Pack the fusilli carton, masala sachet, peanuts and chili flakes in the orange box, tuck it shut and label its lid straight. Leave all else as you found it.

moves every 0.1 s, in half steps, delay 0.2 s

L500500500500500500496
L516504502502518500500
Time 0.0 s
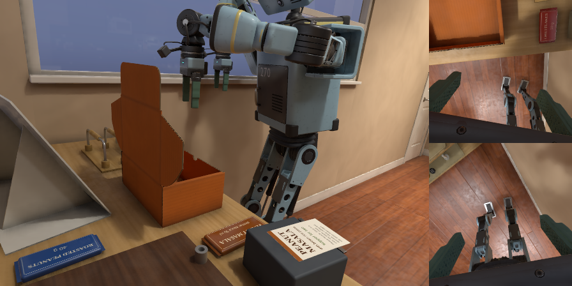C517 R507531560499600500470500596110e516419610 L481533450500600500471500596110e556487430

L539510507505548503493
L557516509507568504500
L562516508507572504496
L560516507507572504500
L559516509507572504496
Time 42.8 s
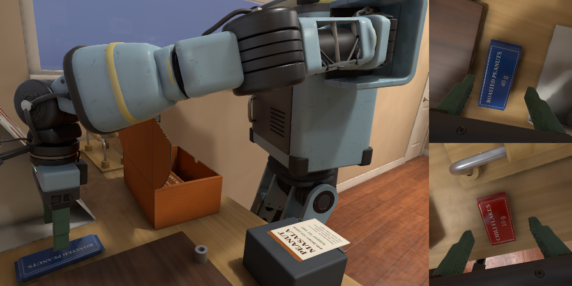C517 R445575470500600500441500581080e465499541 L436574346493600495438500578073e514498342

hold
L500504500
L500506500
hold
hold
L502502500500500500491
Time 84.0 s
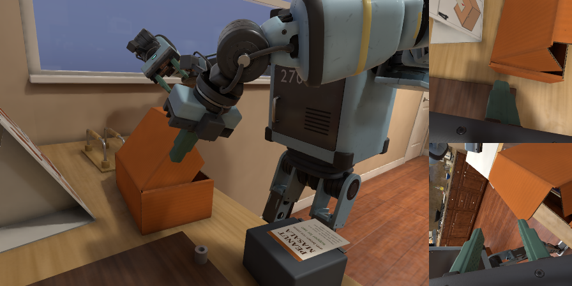C517 R475516440558548434432573494050e475512543 L482543362455585527582527550000e583479346

R508498428501478558500 L444522514475544513500
R506502428501478558500 L430528519468554515500
R506502428504480556500 L428528519467556519500e432530548
R508498426504480556500 L431526517467556519500e432528555
R511498425501478558500 L433526516467552517500
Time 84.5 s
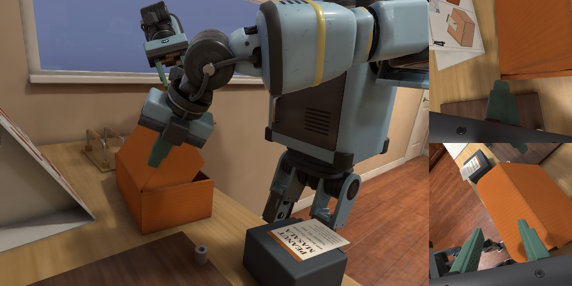C517 R478515420533578447406524477050e471503523 L470548365456586526590541515000e572485352

R508500426501478558500 L442532520472544514500
R506500428502480556500 L452538520479534510500
R507506434502480554500 L469546520489520504500
R508518446502484546500 L483550519498506500500
R511540470500490527500e510500475 L495548515
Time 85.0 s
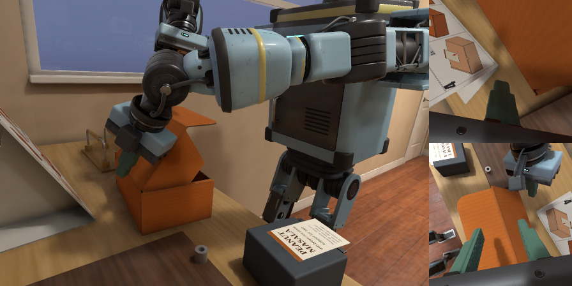C517 R480515400498588452413475458050e473492501 L455557370457587523581549468000e556494369

R514560491 L498540508
R517564506500500502500 L500524502500500500500
R522560513 L500510502
R524552513 L504500501
R522552513497500503500 L508500502
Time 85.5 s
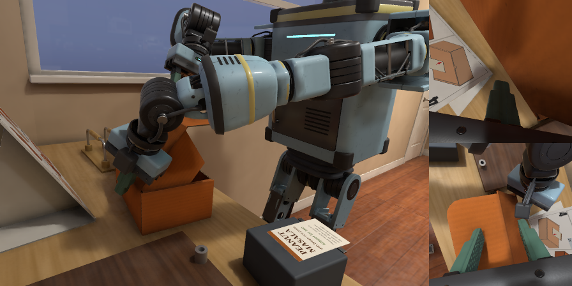C517 R484528395486587452421461453050e475494496 L454567373458587524581549467000e551502376

R509546506497500505500
R498540500496500507500
R487538493496500507500
R484536490 L500500500
R480530489
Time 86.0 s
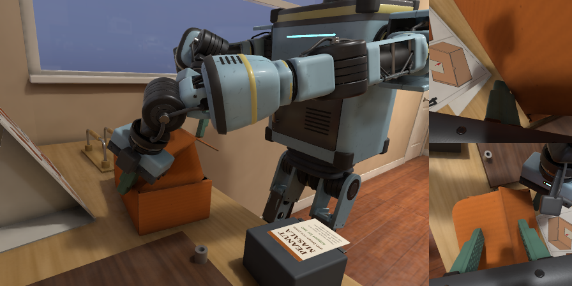C517 R487539397483585450422457454050e475501498 L455567374457587524581549467000e553501374

R478526487500500498500
R478522487503502497500
R480520489503502497500
R489520495501500496500
R502524500
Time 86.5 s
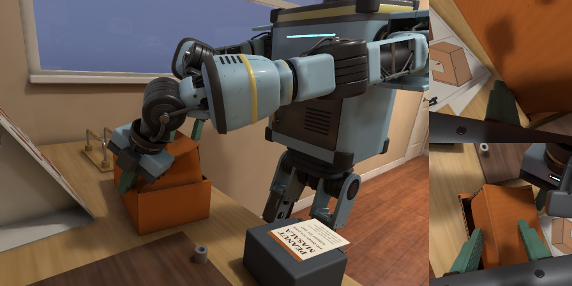C517 R482547394484586451422459454050e477505497 L455567373457587524581549467000e553501374

R507524504500500500500
R509522506e499506504
R505514503
hold
hold
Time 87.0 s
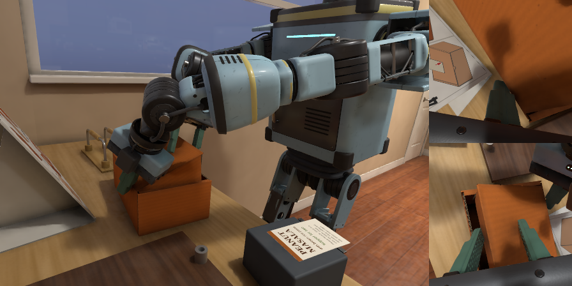C517 R484553395486586452421461453050e477508498 L455567373457587524581549467000e553501374

hold
R500504500506502491500
R503510503511502480503
R511516507514502474500
R518518510516502475512
R522518513513500478500
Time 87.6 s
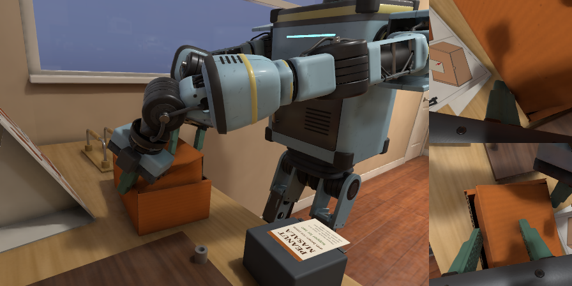C517 R484554396491589455418468452054e477508497 L455567373457587524581549467000e553501374

R522518513510500484513
R518524510
R511526505503500497500
R507526504
R505524503
